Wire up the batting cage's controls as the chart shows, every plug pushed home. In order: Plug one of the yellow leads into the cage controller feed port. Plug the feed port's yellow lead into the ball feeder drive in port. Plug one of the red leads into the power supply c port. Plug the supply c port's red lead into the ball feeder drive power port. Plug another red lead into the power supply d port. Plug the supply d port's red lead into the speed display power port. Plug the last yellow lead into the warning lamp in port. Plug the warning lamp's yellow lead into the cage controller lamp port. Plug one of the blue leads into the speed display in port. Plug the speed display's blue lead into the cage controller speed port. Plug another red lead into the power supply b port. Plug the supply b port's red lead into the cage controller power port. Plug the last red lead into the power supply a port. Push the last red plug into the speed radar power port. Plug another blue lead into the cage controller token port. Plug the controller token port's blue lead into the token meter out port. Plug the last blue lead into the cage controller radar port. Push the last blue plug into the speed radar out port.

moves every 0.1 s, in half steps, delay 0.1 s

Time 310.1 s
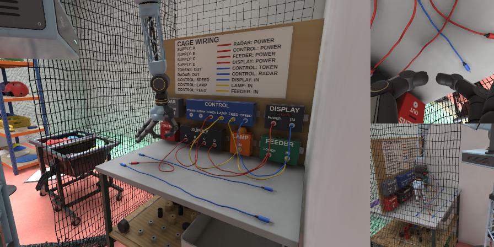C512 R471574495499599515405504469013t500481658i530625657m500517660r470624657e459393457

R467502473498462506500e515496492
R467502473499462504500e506498495
R469500473497462503500e498498499
R467502473497460503500e495498503
R465502472497460503500e492500504
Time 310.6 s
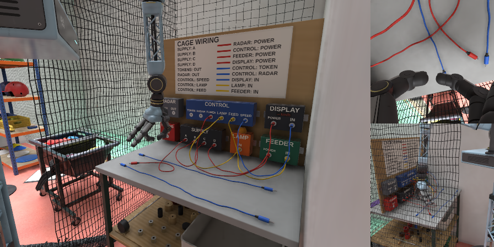C512 R462574487490599511423500436013t500481658i530625657m500517660r470624657e464392455

R465502472497462503500
R467500473497462501500
R469502473497462501500
R469502473497462501500
R469502471497462501500
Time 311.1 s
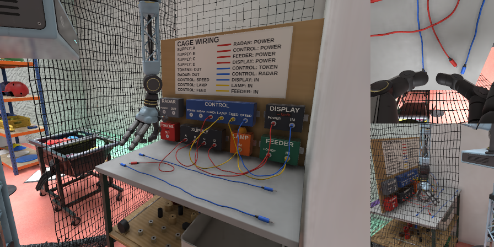C512 R454575481486599505447497415013t500481658i530625657m500517660r470624657e462392456

R467500473497462501500
R465502472496462501500
R468506475496462501500
R470512476498462499500
R479520481498464499500
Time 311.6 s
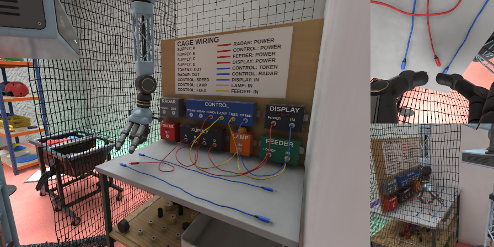C512 R446576474485599498479495402013t500481658i530625657m500517660r470624657e455392458

R485528487498468499500
R493540496498482499500
R499546497500494500500
R501532498
R501512498
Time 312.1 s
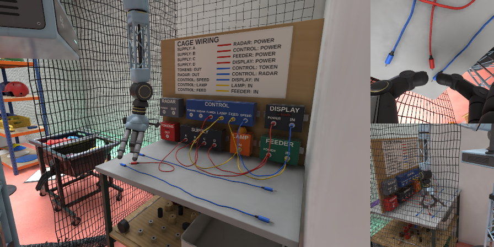C512 R442584471486599493501493400013t500481658i530625657m500517660r470624657e452400463

hold
hold
R511520499t500498500m500502501
R518540497
R518550495498500499500
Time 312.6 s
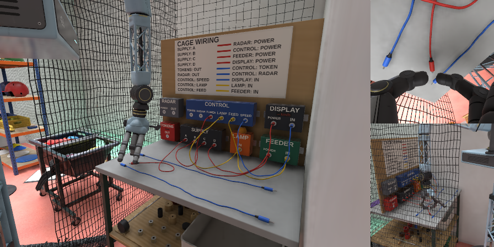C512 R443587470486599494501494400013t500481658i530625657m500517660r470624657e454403463

R513544498
R505538497
R503532499
R503520499
hold
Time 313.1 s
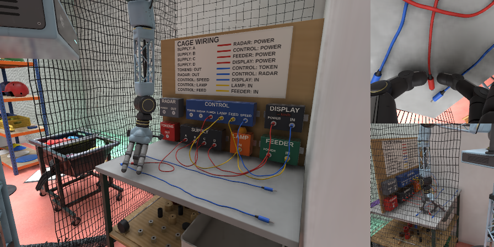C512 R446598470486599493501493400016t500479658i530625657m500519660r470624657e457414465

hold
R501504498500500500500t500503501m500496500
Rt500504501m500495500
Rt500504501m500495500
R499504496t500503501m500495500
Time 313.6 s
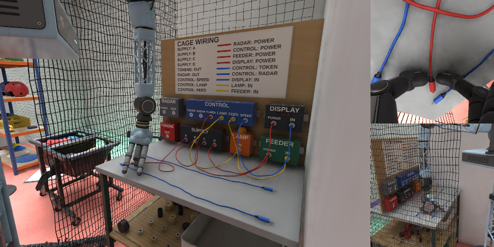C512 R446598470487599494501494400011t500482657i530625657m500516660r470624657e457414465

Rt500503501m500495500
Rm500495500
Rt500503501m500495500
Rt500500499i500499501m500497498r500499501
Rt500502499i500497502m500495497r500496503
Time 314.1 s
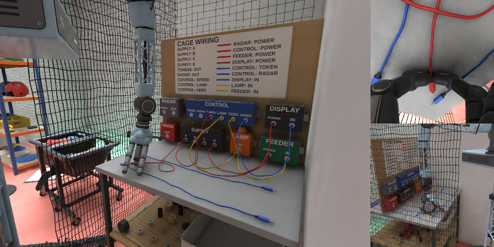C512 R446598470487599494501494400001t500485657i530625657m500510660r470624657e458414465

Ri500496503m500495497r500494505
R504492495i500496503r500494505
R512470489i500495504
R521450488i500495504r500497503
R523438488500502500500t500503499i500494505m500495498r500496503
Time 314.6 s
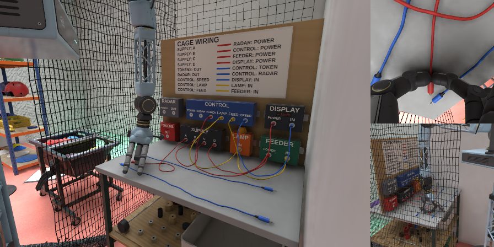C512 R447596469486599493501493400000t500486657i530620661m500508659r470618662e458412464

R519444491499508502500i500492505r500493505
R513460500499516502500t500504499i500492505m500494497
R508472507499524502500t500505498i500492505m500493496r500492505
R504474514499532502500i500493504m500492496r500492505
R502470521499536504500t500506497i500493504m500491495r500492505
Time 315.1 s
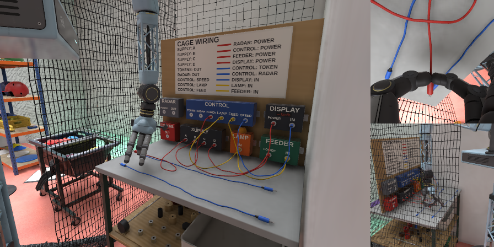C512 R451584468485599495491493401000t500486657i530609669m500508660r470610668e461400460

R500472527497538503500i500494504m500490494r500494503
R499476531497538503500t500507497m500489494
R496478532494538505500t500507496i500499501m500488493
R496478532494538506500r500501500
R496476532493538508500t500508495i500501499m500487492
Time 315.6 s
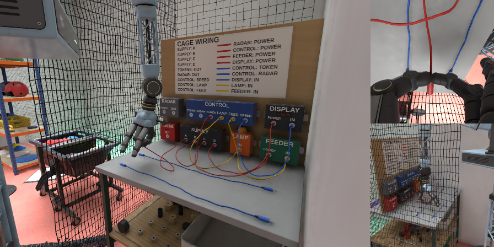C512 R451578475481598498458490410000t500487658i530601673m500508660r470601673e457395459

R496478532491538508500t500509495m500486491
R498478533491536510500m500485491r500499500
R496478532490536512500i500499500
R499478531489536513500t500510494i500498501m500484490r500498501
R499478529489534515500t500511494i500498501m500483489r500498501
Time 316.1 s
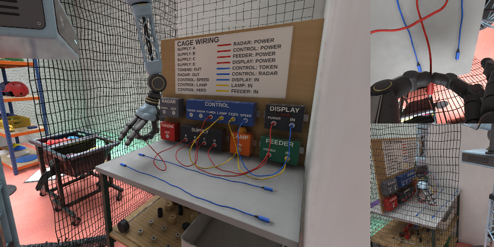C512 R450572484473596498432479430000t500487658i530601673m500507660r470601673e448394461

R499478531488532517500t500511493i500497502m500482488r500497501
R499480531488532519500t500512493i500497502r500497501
R497480530490532520500i500497502m500481488r500497501
R497480529491532520500
R499478531493532523500i500497501m500481487r500498501
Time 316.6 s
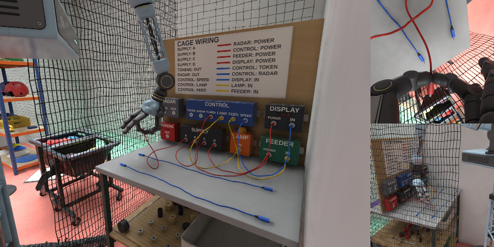C512 R449566493456590499418460458000t500487658i530597675m500508661r470597675e448396462

R499478531493532523500
R498476533495532523500
R498476533495534523500
R497476535497534522500
R497476537500534521500
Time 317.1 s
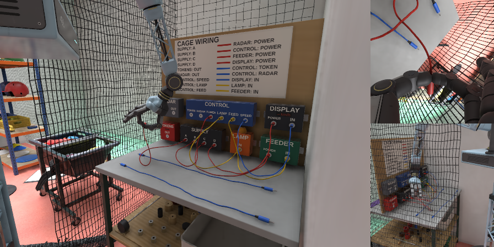C512 R448560502441580509420442486000t500487658i530595676m500507661r470595676e457398460

R496474539500534519500
R499472542501536517500
R500472546502538513500
R503478549501540509500
R508484555501540503500
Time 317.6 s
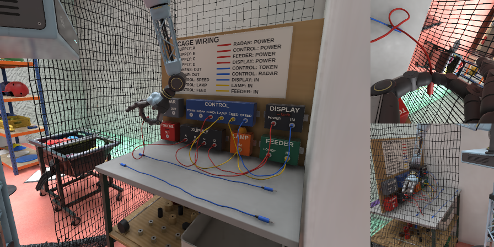C512 R447553512436572527428432508000t500487658i530595676m500507661r470595676e464397457

R516494557501540498500
R520502557499538496500
R526508556498532493500
R531508560499520496500
R531506560499510497500
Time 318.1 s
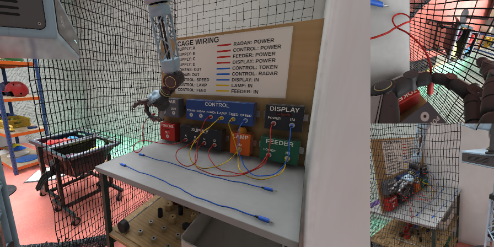C512 R451552527448572546434432532000t500487658i530595676m500507661r470595676e464395456

R534504553m500482489r500499501
R523498539m500481488
R512498516t500511494i500499500m500483489
Rt500510494m500485490
R501500498503502499500t500507496i500499501m500489494r500498501
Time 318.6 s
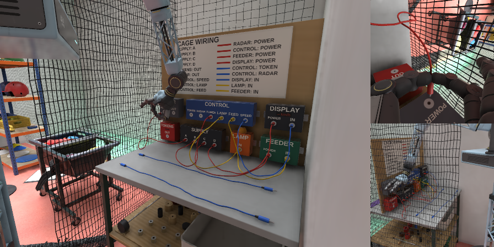C512 R457553538451573547435433536000t500487658i530594676m500507661r470595676e463400459

Rt500506496m500490494r500499500
R500500500
Ri500501500
Ri500512494r500512494
hold
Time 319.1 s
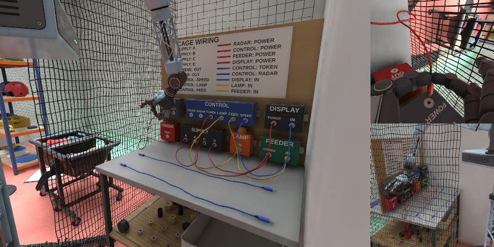C512 R457553539452573548435433535000t500487658i530594677m500507661r470593677e463400458

Ri500511494r500511494
Ri500511493r500511493
Ri500511493r500511493
Ri500511492r500511493
Ri500510492r500510492
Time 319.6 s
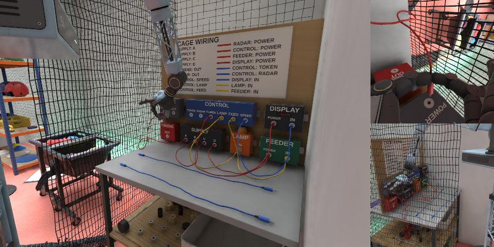C512 R457553538452573548435433535000t500487658i530612667m500507661r470611667e463400458

Ri500509493r500510492
hold
hold
R508492507495502503500
R517488514492506504500
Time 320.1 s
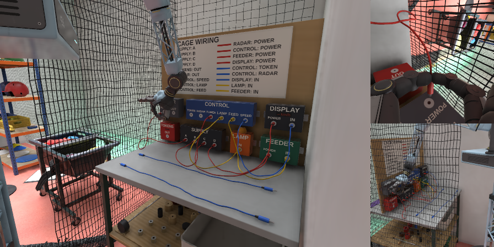C512 R457553538452573548435433535000t500487658i530624658m500507661r470625657e463400458

R516490516
R505500510
R501502509
R501502509
R505496504
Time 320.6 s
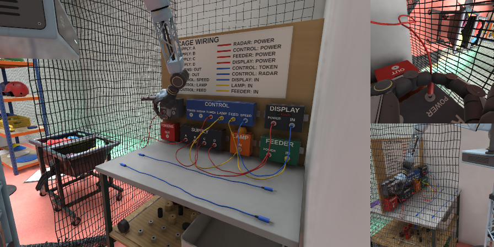C512 R460552542452574547437433539000t500487658i530624657m500507661r470625657e462401459

R509492499
R513488498
R513486498
R515486500
R514488502i500502498r500501499
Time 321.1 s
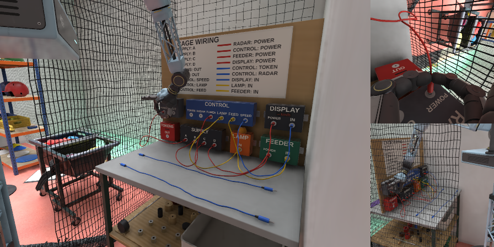C512 R461551542451574547437433539000t500486659i530624657m500508661r470625657e463400459

R515494507
R513496512
hold
hold
hold
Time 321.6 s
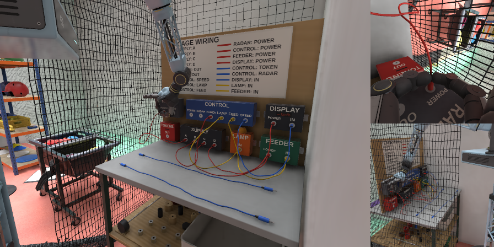C512 R463549542451574547437433539000t500486659i530626656m500508661r470626656e463400459

hold
hold
hold
hold
hold
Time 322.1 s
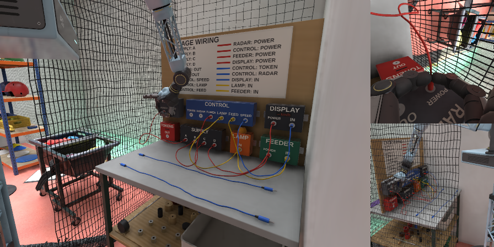C512 R463549542451574547437433539000t500486659i530626656m500508661r470626656e463400459

hold
hold
R509496511
R514496517
hold
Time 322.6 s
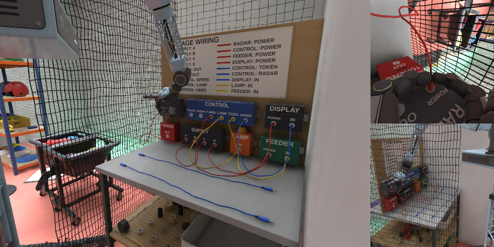C512 R463550543451574547437433539000t500486659i530626656m500508661r470626656e463401459

Rt500505497
R508496509
R503496503
R502496501
hold
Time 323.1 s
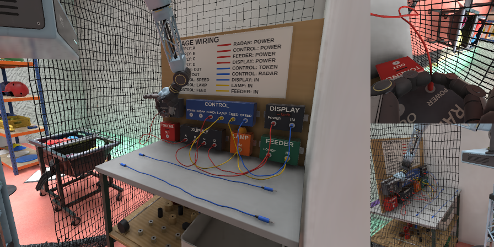C512 R463550543451574547437433540000t500486659i530626656m500508661r470626656e463400459

hold
hold
R503498499t500503499i500499501m500502499r500499501
R500498494t500499499m500506499
R497494484t500495498m500510498
R491490474t500494498
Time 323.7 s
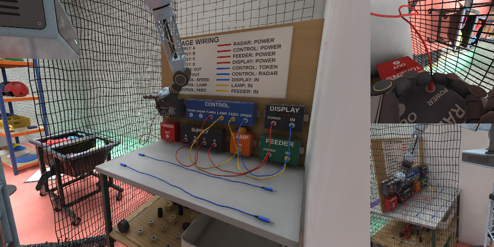C512 R463549542452574547437433539002t500486658i530625656m500511660r470625656e463399458

R487480462t500496500m500504500
R485472453
R485466449499494497500
R485466449497486497500
R485474455494478494500
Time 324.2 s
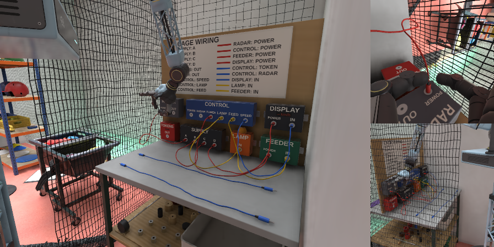C512 R460543531452574546435434538013t500481658i530625656m500517660r470625657e462388454

R487484460493472489500
R484490464493470487500
R484494464495468488500
R481502460495466488500
R482510459493466487500
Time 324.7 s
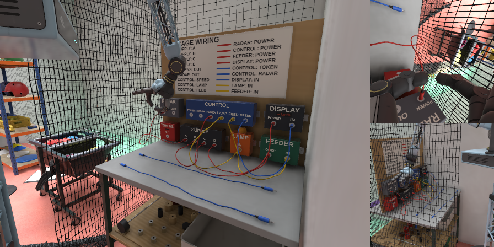C512 R456540521449581531422442522013t500481658i530625656m500517660r470625657e455383454

R479516460494464486500
R478520462497464484500
R480524464498464485500
R480526464498464485500
R478526464498464485500e470502509
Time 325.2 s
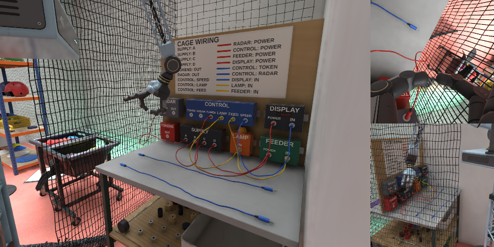C512 R451544511453587515412452500013t500481658i530625656m500517660r470625657e448383456

R478526464501464484500e470500507
R480524464503464484500
R480526464502464486500
R479526466504466487500
R481530467505466485500
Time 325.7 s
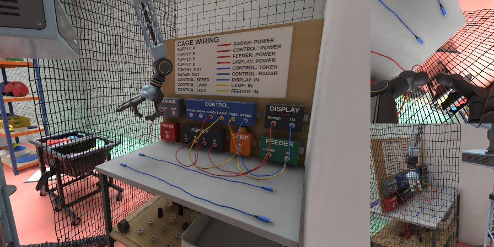C512 R446551502462593502411465470013t500481658i530625656m500517660r470625657e441384458

R486534472507464485500
R490540480506464487500
R495544488506464487500
R502546494508466488500
R504546499510466488500
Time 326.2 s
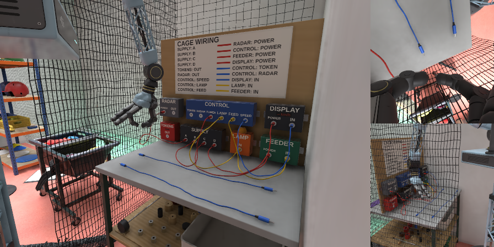C512 R443561495473596497422477441013t500481658i530625656m500517660r470625657e436387461

R504546499510466488500
R504544501512468489500
R502542501511472491500
R503548499508478494500
R500556500506482495500
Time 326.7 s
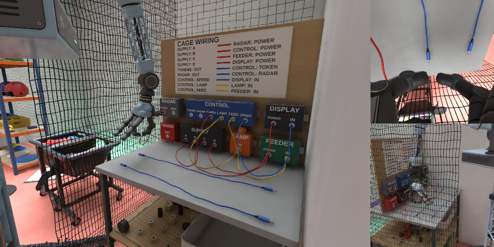C512 R445573495483599500441490420013t500481658i530625656m500517660r470625657e438394464

R500560500
R499552502
R501530498502500501500
R501510498
hold
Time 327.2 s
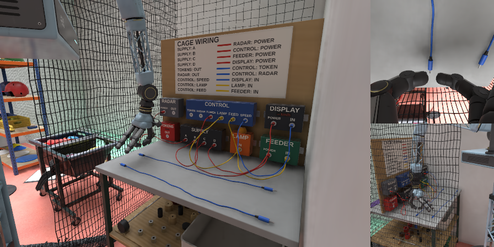C512 R444586495485599501448493415013t500481658i530625656m500517660r470625657e442405467

hold
R508522494500502500500t500499500m500501500e521518500
R514542490e537536501
R515550486500502500500e539544502
R511544493e527538502
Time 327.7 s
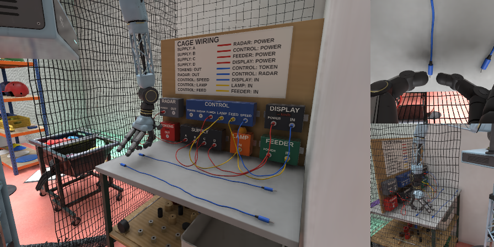C512 R446590494485599501448493415014t500481658i530625656m500518660r470625657e447409467

R504538495e513534504
R501534498
R501520498
hold
R501504498t500498502
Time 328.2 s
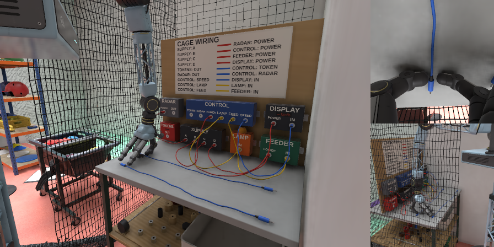C512 R447599493485599502447493415014t500481656i530625656m500518660r470625657e450417468

hold
Rt500500502m500498500
Rt500503501m500495500
hold
Rt500503501m500495500
Rt500503501m500495500
